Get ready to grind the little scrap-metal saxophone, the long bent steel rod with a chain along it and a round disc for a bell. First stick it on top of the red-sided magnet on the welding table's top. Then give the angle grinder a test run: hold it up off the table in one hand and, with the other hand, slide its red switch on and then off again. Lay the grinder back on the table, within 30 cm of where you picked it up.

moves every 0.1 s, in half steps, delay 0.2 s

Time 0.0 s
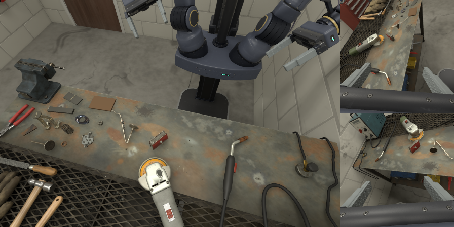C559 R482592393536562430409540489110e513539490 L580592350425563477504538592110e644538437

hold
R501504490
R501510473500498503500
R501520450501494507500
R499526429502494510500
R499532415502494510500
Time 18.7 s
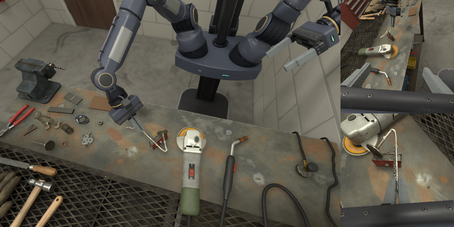C559 R470648319541583463433500425004e479561401 L580593350425563477504538592110e644538437

hold
hold
hold
R500498503
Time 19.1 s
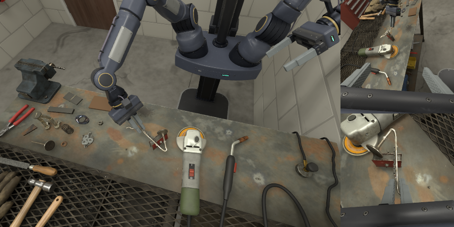C559 R470648318541583463433500425024e479561401 L580593350425563477504538592110e644538437

hold
hold
hold
R496480507
R490460510500500500503
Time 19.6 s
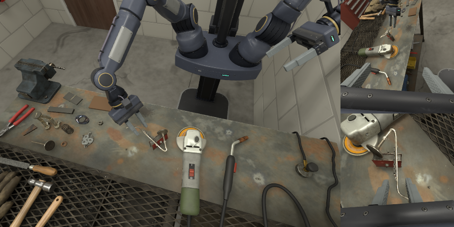C559 R470648319541583463433500425034e479561401 L580593350425563477504538592110e644538437

R486438514
R490428513501502501510
R510426501501514501500
R535436487503524500518
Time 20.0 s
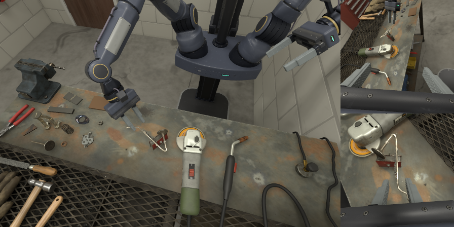C559 R468637321541584463433500426034e480556405 L580593350425563477504538592110e644538437

R556454474504532501500
R567472465506536503508
R572486461506536503500
R572492461504536501508
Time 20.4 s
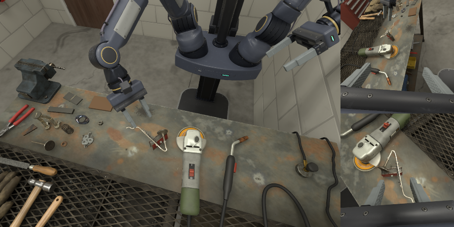C559 R480626315530585457417501444060e490549408 L580593350425563477504538592110e644538437

R573500462504538501500
R573506462504538501509
R572514464504538501500
R569522464506536503508
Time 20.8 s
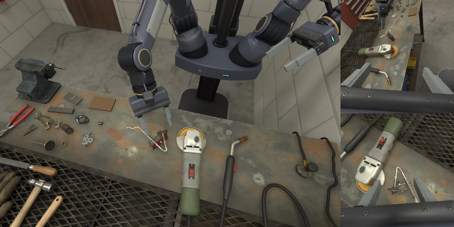C559 R493627307518587454406502466077e504548404 L580593350425563477504538592110e644538437

R570532462506536503500
R569536464503536503507
R563534470503534503500
R556528474503530503500e587544471
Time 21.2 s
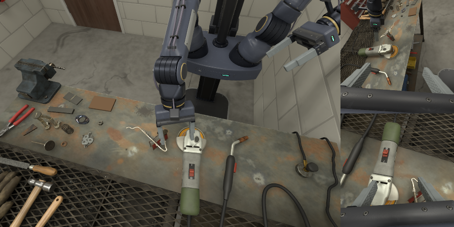C559 R508633299505589454400501491092e521553397 L580593350425563477504538592110e644538437

R541522481503522500500e570540477
R527514487500514500500e546530484
R510506496500508500500
R503500500500502500503
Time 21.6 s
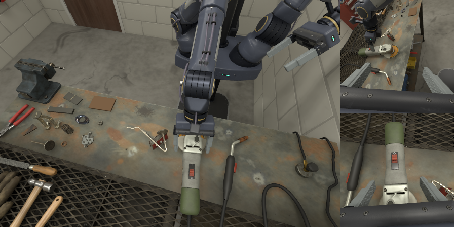C559 R517638294496590456400500508092e536560393 L581593350425563477504538592110e644538437

hold
hold
hold
hold
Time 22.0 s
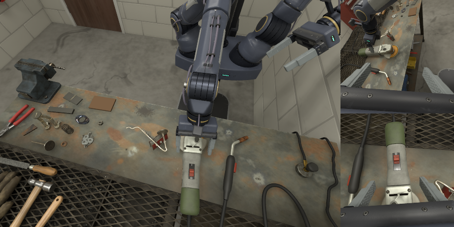C559 R518638294496590456400500509095e537561392 L580593350425563477504538592110e644538437

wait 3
R496498504
hold
hold
R499500501
hold
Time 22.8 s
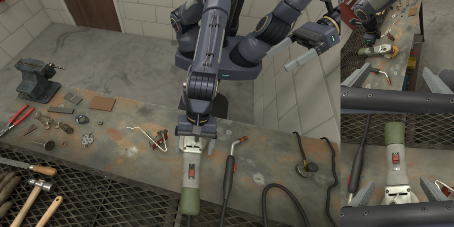C559 R517638294496590456400500509095e536561393 L580593350425563477504538592110e644538437

R499502501
R499514496e508516489
R498530487500500500497e512530479
R497548477e508542469
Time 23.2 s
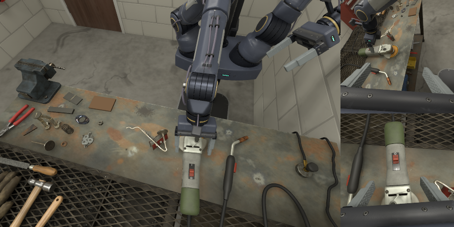C559 R517640293496590456400500509095e537562392 L580593350425563477504538592110e644538437

R495558473
R497556475
R497548477
R498542482
